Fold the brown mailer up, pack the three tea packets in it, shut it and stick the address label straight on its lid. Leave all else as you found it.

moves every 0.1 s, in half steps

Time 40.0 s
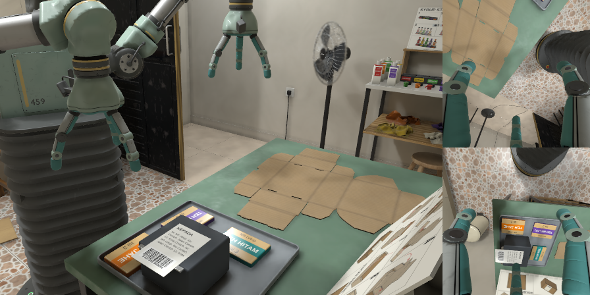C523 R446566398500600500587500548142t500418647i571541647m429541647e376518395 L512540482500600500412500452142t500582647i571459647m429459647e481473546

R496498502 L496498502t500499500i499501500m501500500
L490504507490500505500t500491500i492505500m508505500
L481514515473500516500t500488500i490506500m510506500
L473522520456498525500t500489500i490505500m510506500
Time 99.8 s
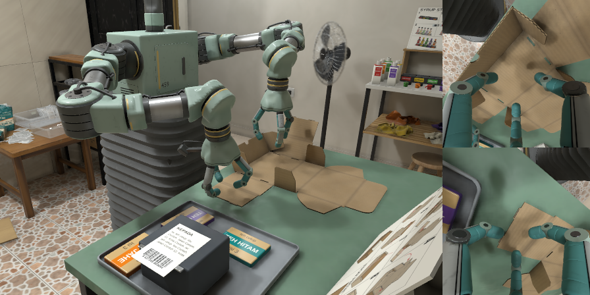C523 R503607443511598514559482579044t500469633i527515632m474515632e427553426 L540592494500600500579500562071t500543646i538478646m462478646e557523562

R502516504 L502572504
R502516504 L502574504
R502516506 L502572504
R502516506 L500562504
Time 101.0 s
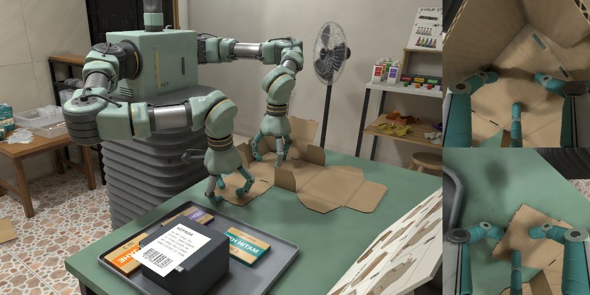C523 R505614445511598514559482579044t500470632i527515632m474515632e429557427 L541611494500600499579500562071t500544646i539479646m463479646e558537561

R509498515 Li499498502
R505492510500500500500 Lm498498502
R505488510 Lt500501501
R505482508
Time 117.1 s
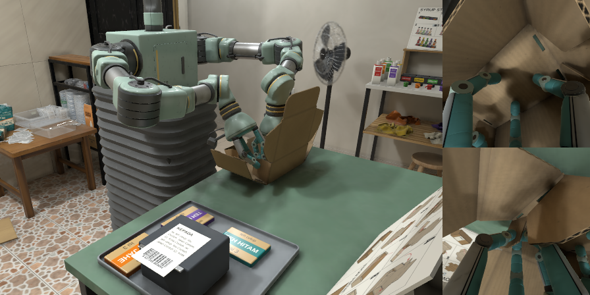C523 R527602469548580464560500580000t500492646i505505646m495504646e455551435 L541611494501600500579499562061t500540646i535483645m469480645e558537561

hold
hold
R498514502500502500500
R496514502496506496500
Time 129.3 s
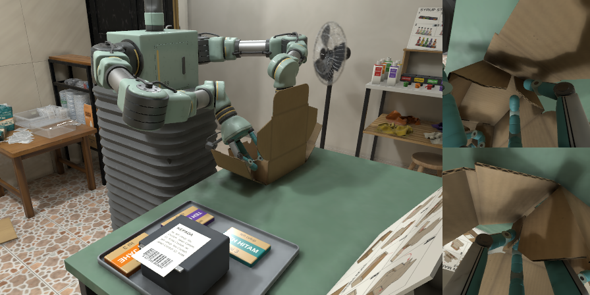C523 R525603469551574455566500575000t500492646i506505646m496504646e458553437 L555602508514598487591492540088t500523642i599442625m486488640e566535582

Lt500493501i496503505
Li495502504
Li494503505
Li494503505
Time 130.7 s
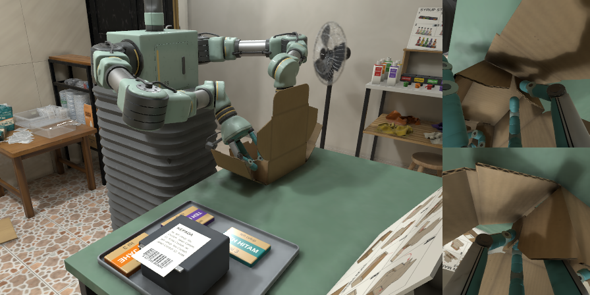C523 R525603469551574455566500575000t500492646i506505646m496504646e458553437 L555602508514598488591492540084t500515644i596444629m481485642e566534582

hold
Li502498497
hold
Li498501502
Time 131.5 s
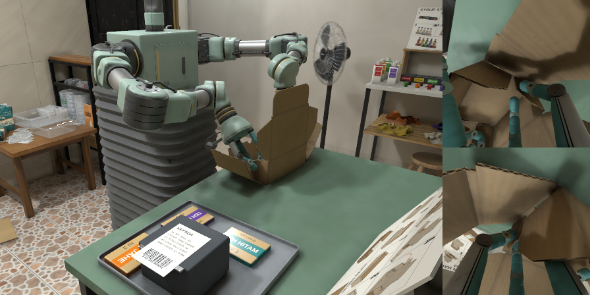C523 R525603469551574455566500575000t500492646i506505646m496504646e458553437 L555602508514598487591492540084t500515644i595444629m481485642e566535582

L505504490i494506507
L505504488500502500500i495505506
L505506490i495503505
L502504492i497500502
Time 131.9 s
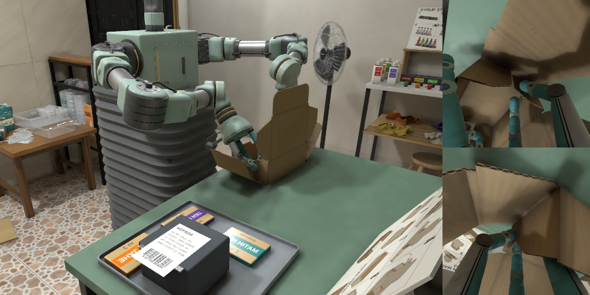C523 R525603469551574455566500575000t500492646i506505646m496504646e458553437 L556603506514598488592492539081t500515644i592448633m481485642e566535581

Li500496498
Li501495496
Li501495497
Li502497497
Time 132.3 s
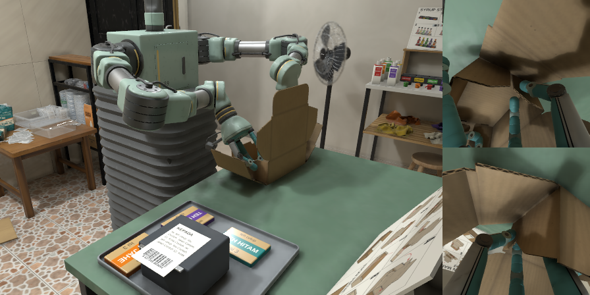C523 R525603469551574455566500575000t500492646i506505646m496504646e458553437 L556604506514598487592492539083t500516644i593443629m481485642e566536581

Li504499496
Li505501496
Li507502496
Li505502498
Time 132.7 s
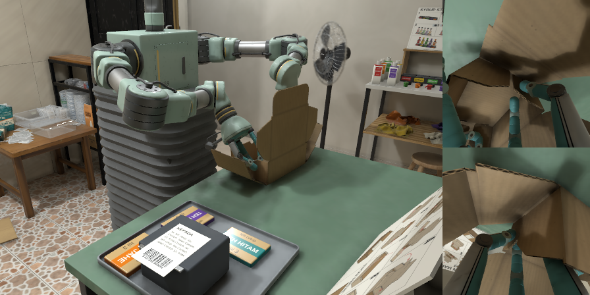C523 R525603469551574455566500575000t500492646i506505646m496504646e458553437 L556603506514598487592492539087t500516644i600444625m481485642e566536581

Lt500485499i500501501m507508502
Li496500504m515513492
Li493500505m516513489
Li495498503m517511488
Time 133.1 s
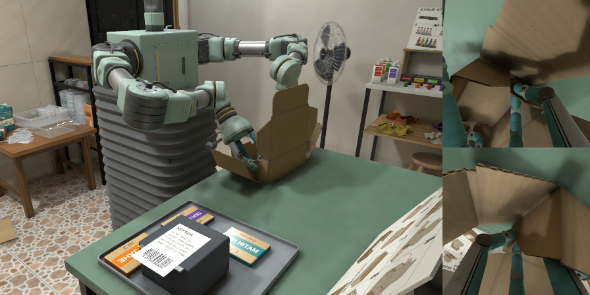C523 R525603469551574455566500575000t500492646i506505646m496504646e458553437 L556603506514598487592492539069t500504644i596444628m490493639e565536581

Lt500494497i494498503m515511487
Lt500491495i493500505m515512487
Lt500489493i493503506
Lt500486490i496505505
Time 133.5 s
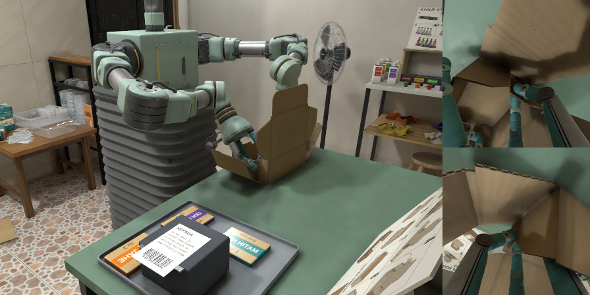C523 R525603469551574455566500575000t500492646i506505646m496504646e458553437 L556603506514598487592492539065t500503644i591444632m491493639e566536580

Lt500484489i500507503
Lt500483487i505506499
hold
L500498502
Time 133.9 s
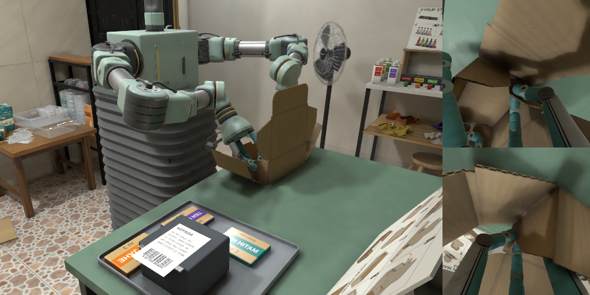C523 R525603469551574455566500575000t500492646i506505646m496504646e458553437 L556604506514598488592492539065t500502642i596449631m491492639e565536580

hold
Lt500499500i498492498
Lt500498500i497488496
Lt500497499i497486495
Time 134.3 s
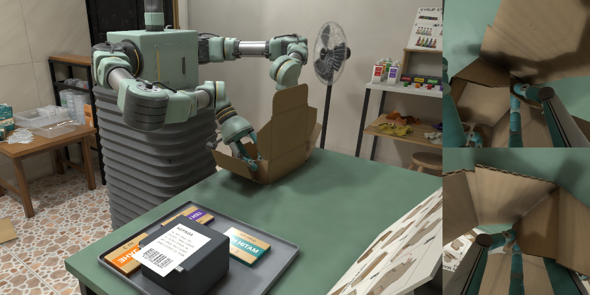C523 R525603469551574455566500575000t500492646i506505646m496504646e458553437 L556604506514598487592492539068t500504644i593440628m492493639e566536581

Lt500492496
Lt500488493i500501502
Lt500484489i502512506
Lt500496498i503510503
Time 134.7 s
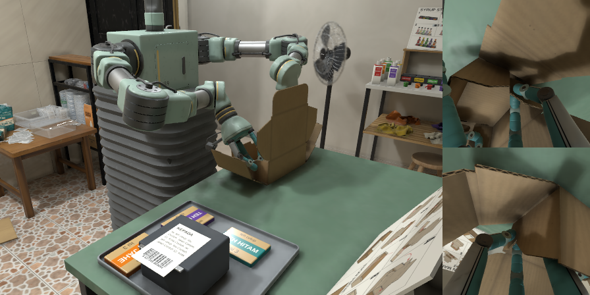C523 R525603469551574455566500575000t500492646i506505646m496504646e458553437 L557603506514598487592492539068t500503644i595442628m491492639e566536581

Lt500495496i491512511
Lt500492494i482512515
Lt500488491i481511514
Lt500485488i480513512
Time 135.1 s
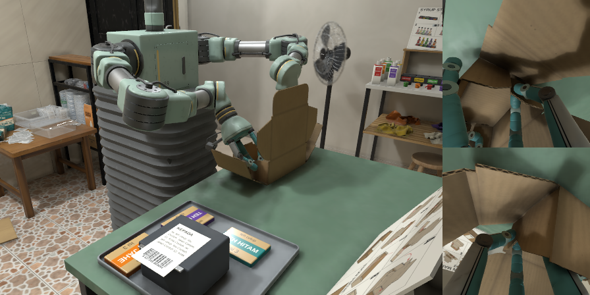C523 R525603469551574455566500575000t500492646i506505646m496504646e458553437 L556603506514598488592492539059t500504644i584451638m491494639e565536580

Lt500482486i480513511
Lt500479484i480514510
Rt500520488 Lt500477483i479514509
Lt500476482i479514508
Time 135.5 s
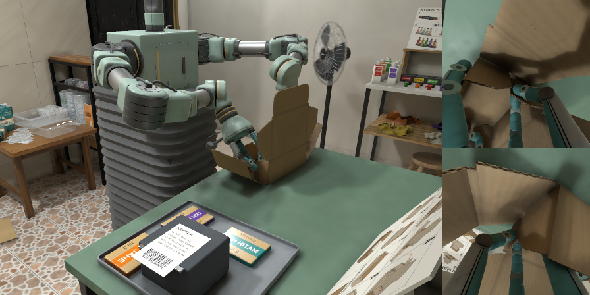C523 R525603469550575456567499574000t500492646i506505646m496504646e458552437 L556603506514598488592492539051t500502642i574457644m490493639e566536580

Ri476485480 Lt500476483i479514507
hold
hold
hold
R498498502500500500500
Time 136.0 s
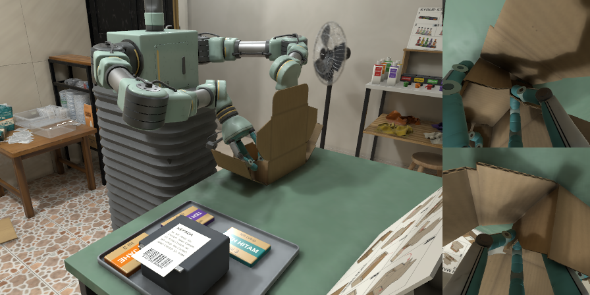C523 R525603469549575456567499574000t500492646i506505646m496504646e458552437 L556603506514598488592492539050t500499642i573459644m489491640e566536580

hold
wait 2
R498498502500500500500
hold
Rm523484480
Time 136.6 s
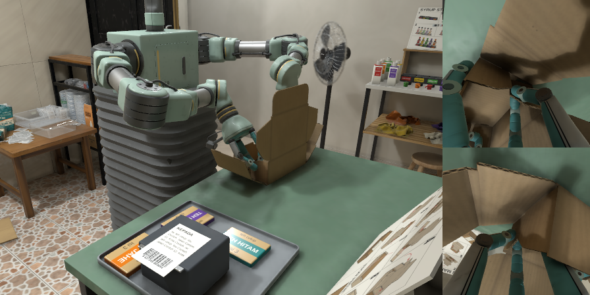C523 R525603469549575456568499574000t500491646i506505646m496504646e458552437 L557603506514598488592492539050t500499642i573459644m489491640e565536581

Ri477485480
Rt500515492i483488486m517488486
Rt500505497i496496496m504496496
Rt500499500i503500500m496500500
Rt500498500i505501500m495501500
Rt500497500i506501500m494501500
Rt500496499i506501500m494501500
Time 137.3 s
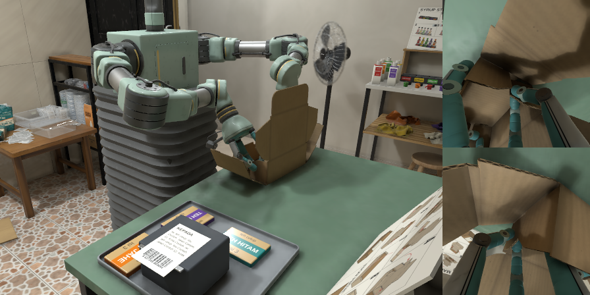C523 R525603469549576457567499574007t500488646i510506645m491506646e458552437 L557603506514598488592492539050t500499642i573460644m489491640e566536581

Rt500487500i513506501m486506501
Rt500490500i513507501
Ri512506501m492504501
hold
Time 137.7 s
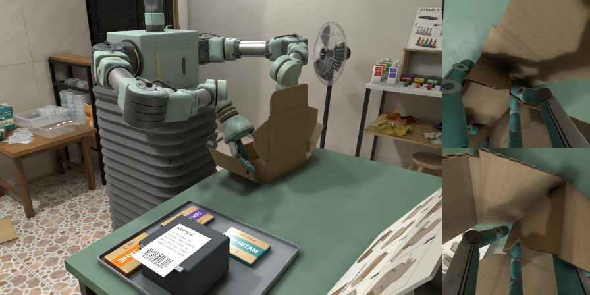C523 R525603469549576457567499574033t500477646i524513647m479511647e458552437 L557603506514598488592492539051t500498642i573460644m489490640e566536581

Ri503502500
Rt500500501i500501500m501500500
R498496502i499500500
R496488502496498500500i498499500
R494474504494496500500i497499500
R488446505i496499500
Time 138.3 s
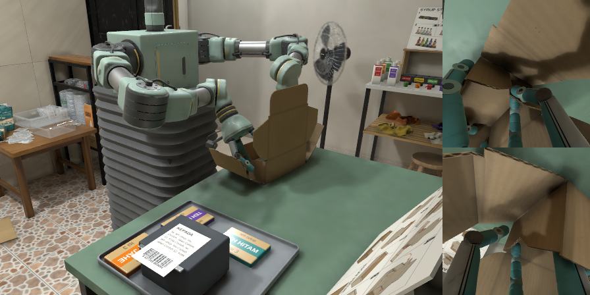C523 R525602469549575456567500574032t500477647i523513647m480511647e458551436 L557603506514598487592492539051t500498642i573461644m489490640e566536581

R482422505500498500500i497498500
R468404492512498503500
R455400475525496510500
R437406448543492517500
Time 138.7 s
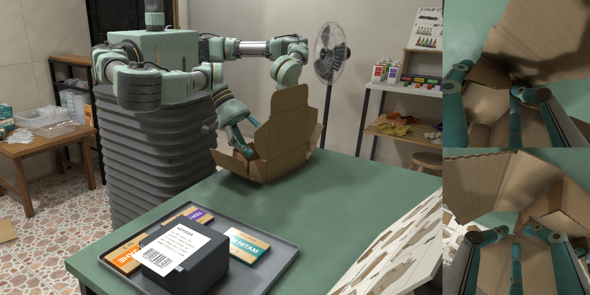C523 R521590468549578460566498575030t500477647i520512646m480511647e454540433 L557603506514598487592492539051t500498642i573460644m489490640e566536581

R424418429559490522500
R417434415569488524500e323502449 Le500504500
R415452411575486525500
R415472409577484525500
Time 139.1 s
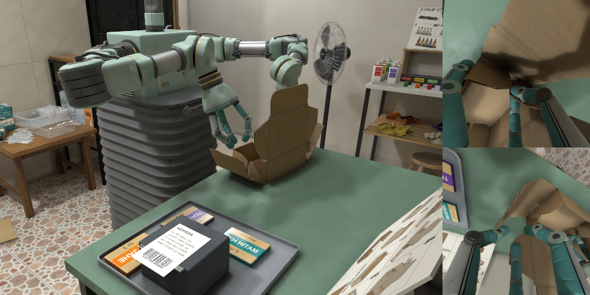C523 R508580457538592491563481575030t500477647i520511646m480511647e428538425 L557603506514598488592492539050t500498642i573460644m489490640e566536581

R419488413573484525500
R442496436555488517500
R466498466
hold
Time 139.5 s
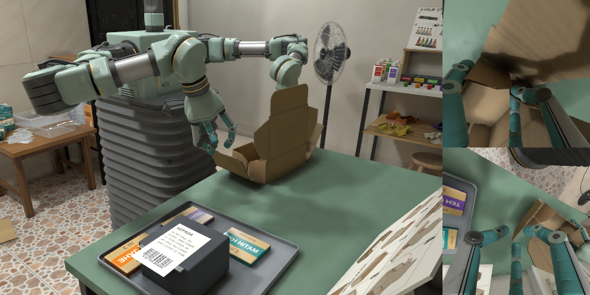C523 R498579446528593524561464570030t500477647i520511646m480511647e413540424 L556603505514598488592492539050t500498642i573460644m489490640e566536581

hold
hold
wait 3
R498496504
R498494504
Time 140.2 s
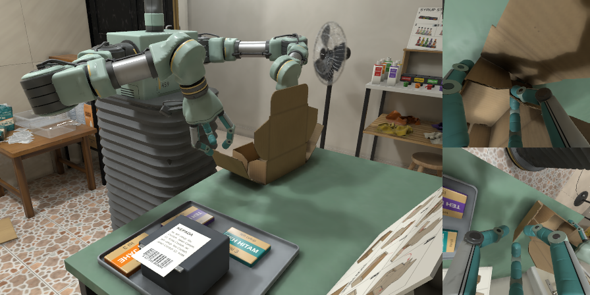C523 R497579446527593525561463570030t500477647i520511646m480511647e413541424 L556603506514598488592492539050t500498642i573460644m489490640e566536581

hold
hold
hold
Lt500504501i505497497
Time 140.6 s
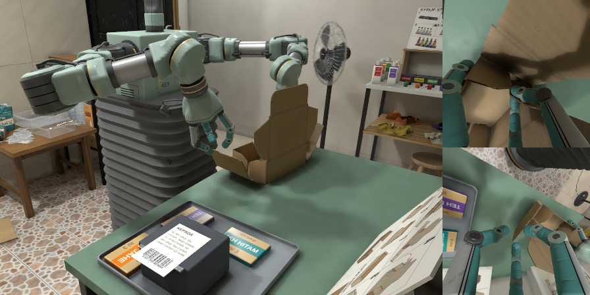C523 R497579446527593525561463570030t500477647i520511646m480511647e413540424 L556603506514598488592492539050t500499642i573460644m489491640e565536581

Lt500506502i517490489
Lt500507502i518489488
Li514491490
Lt500497500i509495493
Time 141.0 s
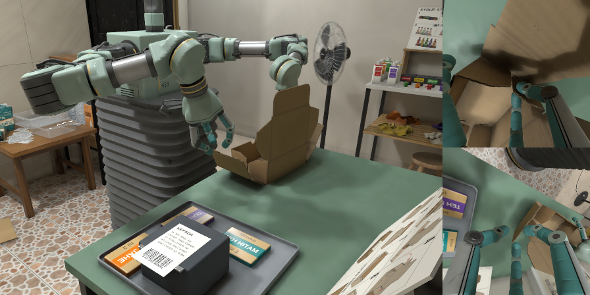C523 R497579446527593525561463570030t500477647i520511646m480511647e413540424 L556603505514598487592492539065t500509645i592449632m493497637e566536581

Lt500494499m512508490
Li501499499m511508490
Lt500493497i497501502
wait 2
R498502506500502500500t500492500i507504500m493504500 L500498502502500502500
R494508506500504498500t500485500i513508500m487508500 L502496500506500506500
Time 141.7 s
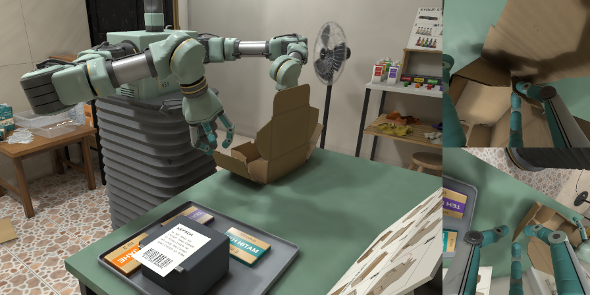C523 R497579446528593525561463570033t500475647i521512647m479512647e413540424 L557603506514598488592492539065t500508646i592449632m494496638e565535581

R492512507500506498500 L502494498507500508500
R492512507500506498500i507504500m493504500 L502492496507500508500
R494508508 L502494498
R496504506
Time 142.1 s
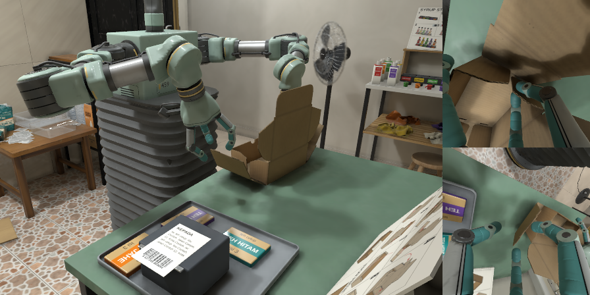C523 R496581447529593524563462568059t500463647i532519647m467519647e411542424 L557603505510599492592494539065t500508646i591449632m494496638e565535579

hold
hold
hold
Li490503509
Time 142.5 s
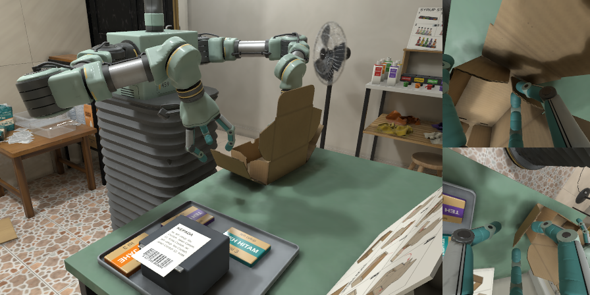C523 R496581447529592524563462568059t500462647i532519647m467519647e410542424 L557603505510599492592494539065t500508646i591449632m494496638e565535578

hold
Li492503507
Li497502502
Li501500499
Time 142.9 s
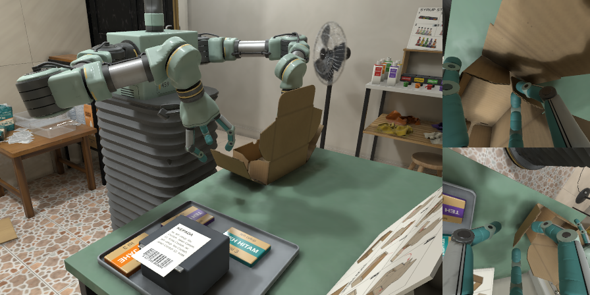C523 R496581447529592524563462568059t500462647i532519647m467519647e410542424 L557602505509599492592494539061t500508646i585450638m494496638e565534578

Lm510509490
hold
hold
hold
R502504502
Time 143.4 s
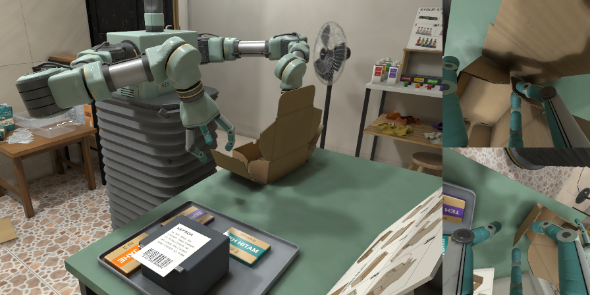C523 R496581447529592524563462568059t500462647i532519647m467519647e410542424 L557602505510599492592494539062t500508646i587450636m494496637e565535578

R504512500
R504518500
R504522500498498500500
R504528502
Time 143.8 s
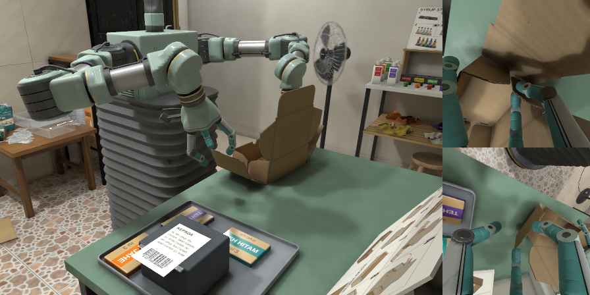C523 R496584447529593524563462568059t500462647i532519647m467519647e411543424 L557602505510599492592494539062t500508646i587450636m494496637e565535578

R506536504
R508546506
R509550513
R519536523
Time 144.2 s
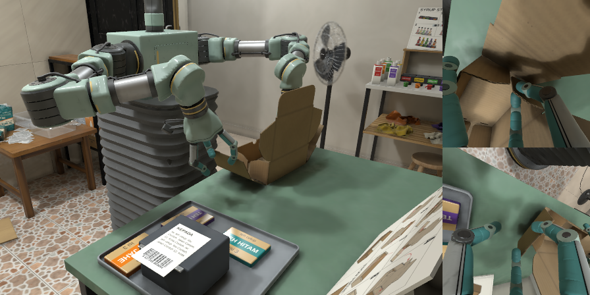C523 R498592447529593524562463569059t500462647i532519647m467519647e411547424 L557602505510599492592494539062t500508646i587450636m494496637e565535578

R530512534500500500500
R535484542
R539466545
R541458549
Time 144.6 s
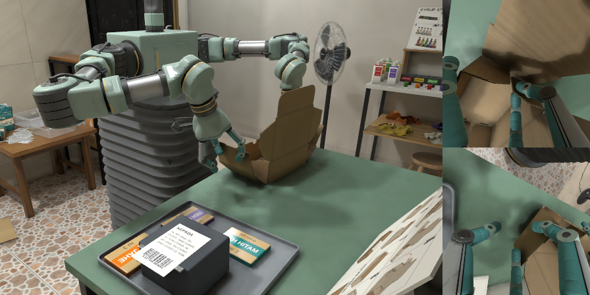C523 R502591452529593524562463569059t500462647i533519647m467519647e417547424 L557602505510599492592494539062t500508646i587450636m494496637e565535578

R543460551
R545466551
R547472553m500501500
R547478555
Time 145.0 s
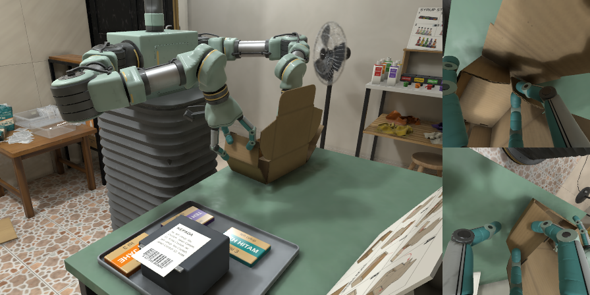C523 R509586460529593524563463569059t500462647i533518647m467519647e426544425 L557602505510599492592494539062t500508646i587450636m494496637e565535578

R549484557
R549494557i500501500
R549504555
R545512553
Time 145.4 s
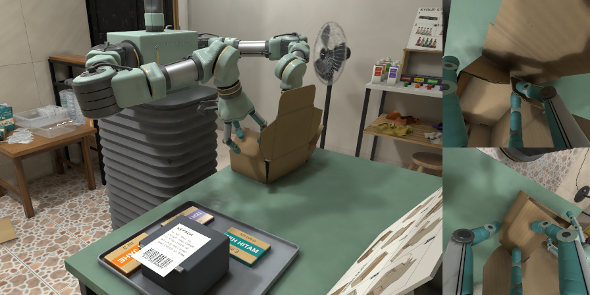C523 R518585469529593524563463569059t500462647i533518646m467519647e437543427 L557602505509599492592494539062t500508646i587450636m494496637e565535578

R541520547
R532528538i501502501
R522534527
R513526519
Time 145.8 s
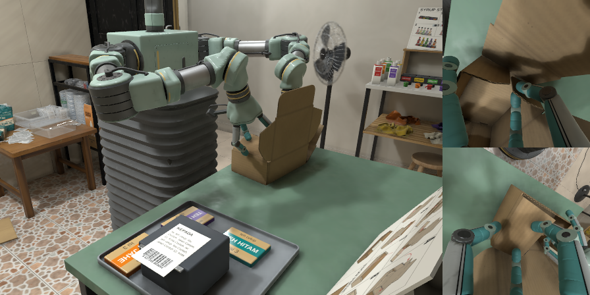C523 R523589474529593524562463569059t500462647i533518647m467519647e444545429 L557602505510599492592494539062t500508646i587450636m494495637e565534578

Ri501502500
Ri501503500
hold
hold
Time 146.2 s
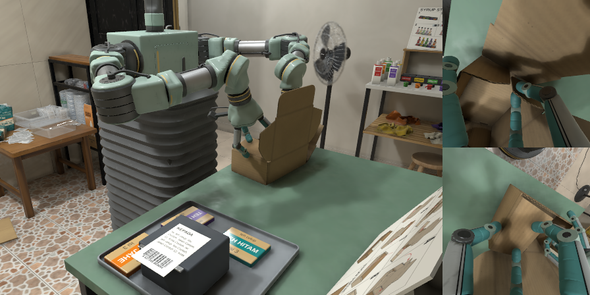C523 R524591475529593524562463569059t500462647i532519646m467519647e445546430 L557602505510599492592494539062t500508646i587450636m494496637e565535578

R500500502
R500502502
R500510504498500502500
R502520506496502502500
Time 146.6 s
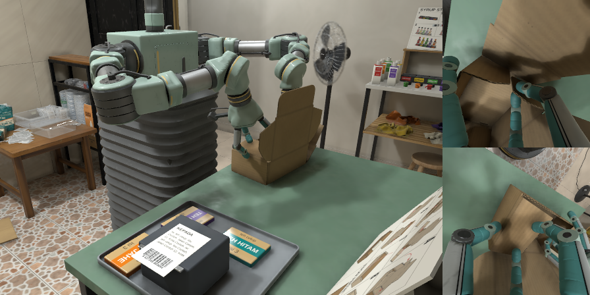C523 R524592475528593524563463569059t500462647i532520646m467519647e445547430 L557602505510599492592494539062t500508646i587450636m494496637e565535578

R502528508494502506500
R502534508490502507500i502501501
R504534506483502515500i502500501
R504536506479502521500
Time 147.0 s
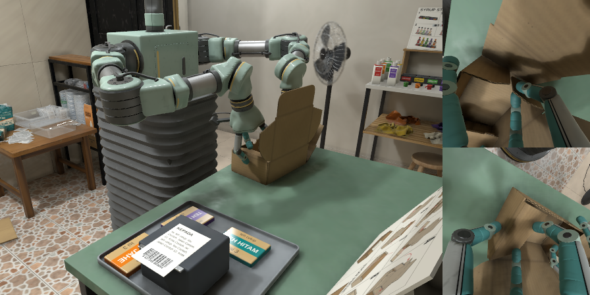C523 R524597476524595519565470570060t500462647i533521647m467519647e448547431 L557602505510599492592494539062t500508646i587450636m494496637e565535578

R506534506474502524500
R506536506472502526500i501499500
R506534506470502526500i500498500
R506532504470502524500
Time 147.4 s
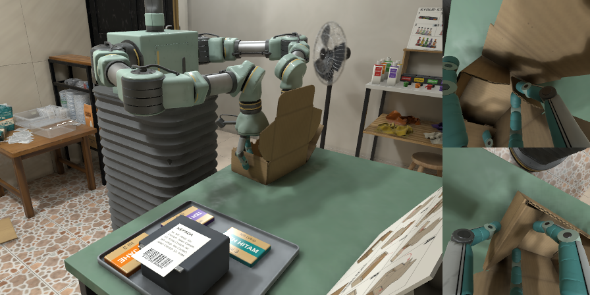C523 R525602476512599507568487572061t500462647i534521647m467519647e458544436 L557602505509599492592494539062t500508646i587450636m494495637e565534578

R504522504477500519500i500498500
Ri499498500
Ri499498500
Rt500501499
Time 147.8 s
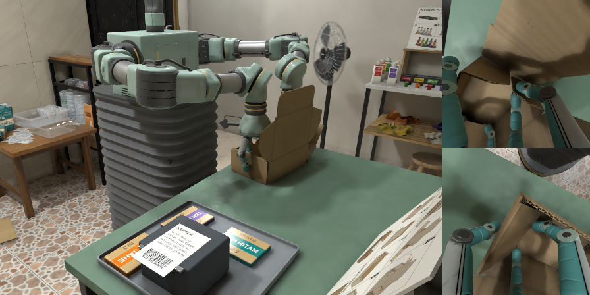C523 R525605476503600497569500573061t500461647i534519647m467519647e464541440 L557602505509599492592494539062t500508646i587450636m494495637e565534578

R498500500i499498499
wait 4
R498498498
Ri498498500
Rm500499500
R498498500
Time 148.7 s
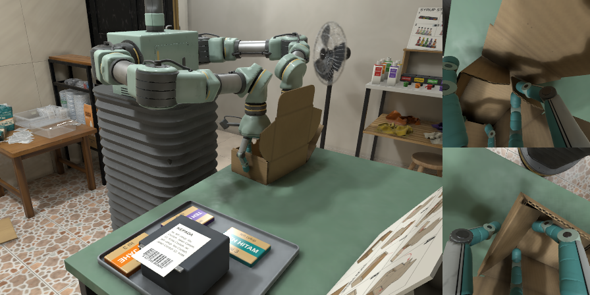C523 R525605476503600497569500573060t500462646i533519647m467520647e464541440 L557602505509599492592494539062t500508646i587449636m494495637e565534578

hold
hold
R498498500t500499501i495497500m504497500
R496498498502500500500
R496498496m505497500
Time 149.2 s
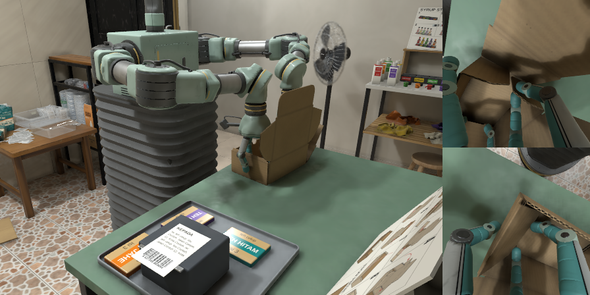C523 R525605476503600497569500573057t500461647i531518647m470518647e464541440 L557603505509599492592494539062t500508646i587449636m494495637e565534578

R496498494i495497500m505497500
R496498496502500500500i495497500m505497500
R498498496i495497500m505496500
R498496496502500500500i494496499m505496499
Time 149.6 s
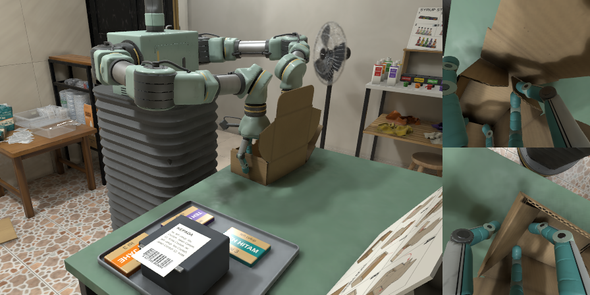C523 R525606475503600498569499573051t500461647i527516648m474516647e463542439 L557603505509599492592494539062t500508646i587449636m494495637e565534578

R498496496i494496499m505496499
R496496494502500500500i494496499m505496499
Ri495496499
R496498494502500500500i495496500m504496500
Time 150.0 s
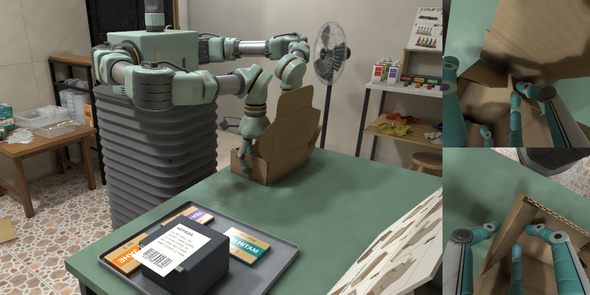C523 R525605474503600499569498573044t500461647i521514647m479513647e463542439 L557603505510599492592494539062t500508646i587449636m494495637e565534578

R496498496502500500500i495496500m504497500
R496498494i495496500m504497500
R498498496502500500500i494496499m505496499
R498498494i494495499m505496499
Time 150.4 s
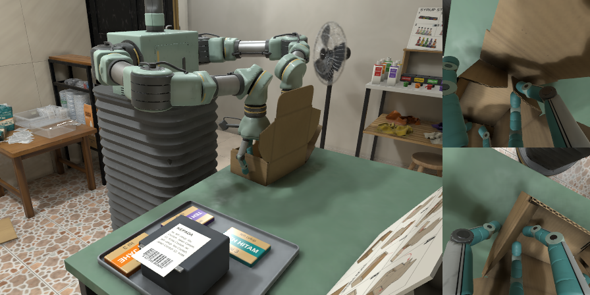C523 R525605473503600500569498573036t500461647i516511647m483511647e462542438 L557603505510599492592494539062t500508646i587449636m494495637e565534578

R498498496502500500500i494496499
R496498496i495496499m504497500
R496498496502500500500i495496499m504497500
R496498494i495495499m504497500
